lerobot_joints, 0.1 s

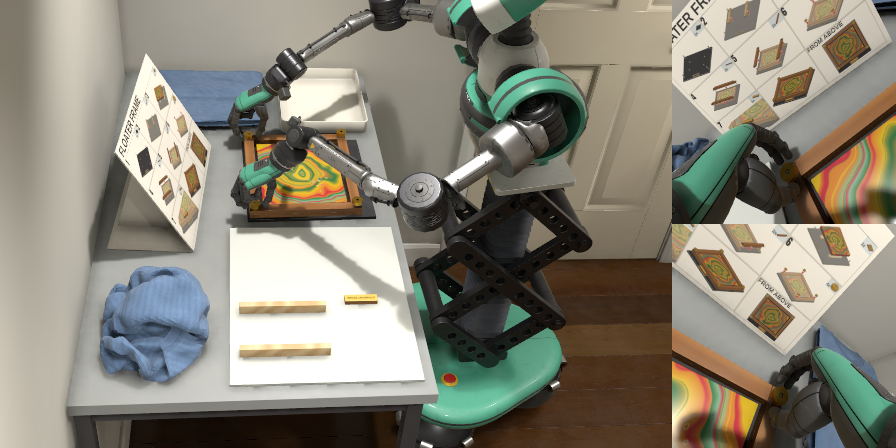R joints 79 52 -85 90 48 -55 55, 614 -245 48, -1 0 -100, 100 -7 -1, 31, tips 14 24 124, 24 70 126, 7 70 126, -10 40 66, -21 39 59. L joints 70 26 -73 83 35 -67 55, 615 47 48, 0 -1 -100, -100 8 0, 32, tips 15 -24 125, 24 -70 126, 7 -70 125, -10 -40 66, -21 -40 59. Torso joints 235. Base. Camera 716 1655 1300, -14 -76 -63, -99 13 7
{"right_j1.pos": 78.5, "right_j2.pos": 51.9, "right_j3.pos": -85.1, "right_j4.pos": 90.4, "right_j5.pos": 48.3, "right_j6.pos": -55.2, "right_j7.pos": 54.7, "right_grip.pos": 32, "right_thumb_x.pos": 14.4, "right_thumb_y.pos": 23.8, "right_thumb_z.pos": 124.4, "right_index_x.pos": 23.8, "right_index_y.pos": 69.8, "right_index_z.pos": 125.6, "right_middle_x.pos": 6.7, "right_middle_y.pos": 70.1, "right_middle_z.pos": 125.7, "right_ring_x.pos": -9.6, "right_ring_y.pos": 39.7, "right_ring_z.pos": 66.4, "right_little_x.pos": -21.3, "right_little_y.pos": 38.9, "right_little_z.pos": 59.2, "left_j1.pos": 69.6, "left_j2.pos": 25.5, "left_j3.pos": -72.7, "left_j4.pos": 83.3, "left_j5.pos": 35.4, "left_j6.pos": -67.3, "left_j7.pos": 54.8, "left_grip.pos": 33, "left_thumb_x.pos": 14.7, "left_thumb_y.pos": -23.6, "left_thumb_z.pos": 124.6, "left_index_x.pos": 24.4, "left_index_y.pos": -70.2, "left_index_z.pos": 125.9, "left_middle_x.pos": 6.6, "left_middle_y.pos": -70.3, "left_middle_z.pos": 125.5, "left_ring_x.pos": -9.8, "left_ring_y.pos": -40.1, "left_ring_z.pos": 66.1, "left_little_x.pos": -21.3, "left_little_y.pos": -39.6, "left_little_z.pos": 59.2, "t1.pos": 235.0, "forward.pos": 0.0, "left.pos": 0.0, "turn_left.pos": 0.0}

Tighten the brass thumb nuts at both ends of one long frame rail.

{"right_j1.pos": 80.4, "right_j2.pos": 54.1, "right_j3.pos": -87.5, "right_j4.pos": 86.1, "right_j5.pos": 67.2, "right_j6.pos": -42.9, "right_j7.pos": 22.7, "right_grip.pos": 32, "right_thumb_x.pos": 14.5, "right_thumb_y.pos": 23.9, "right_thumb_z.pos": 124.4, "right_index_x.pos": 23.8, "right_index_y.pos": 69.8, "right_index_z.pos": 125.6, "right_middle_x.pos": 6.7, "right_middle_y.pos": 70.2, "right_middle_z.pos": 125.7, "right_ring_x.pos": -9.6, "right_ring_y.pos": 39.8, "right_ring_z.pos": 66.6, "right_little_x.pos": -20.6, "right_little_y.pos": 39.5, "right_little_z.pos": 58.4, "left_j1.pos": 68.9, "left_j2.pos": 19.5, "left_j3.pos": -72.0, "left_j4.pos": 79.7, "left_j5.pos": 27.2, "left_j6.pos": -79.8, "left_j7.pos": 73.4, "left_grip.pos": 33, "left_thumb_x.pos": 14.9, "left_thumb_y.pos": -23.7, "left_thumb_z.pos": 124.7, "left_index_x.pos": 24.3, "left_index_y.pos": -70.2, "left_index_z.pos": 125.9, "left_middle_x.pos": 6.6, "left_middle_y.pos": -70.6, "left_middle_z.pos": 125.2, "left_ring_x.pos": -9.8, "left_ring_y.pos": -40.6, "left_ring_z.pos": 65.7, "left_little_x.pos": -21.0, "left_little_y.pos": -38.8, "left_little_z.pos": 59.7, "t1.pos": 236.6, "forward.pos": 0.0, "left.pos": 0.1, "turn_left.pos": 0.0}
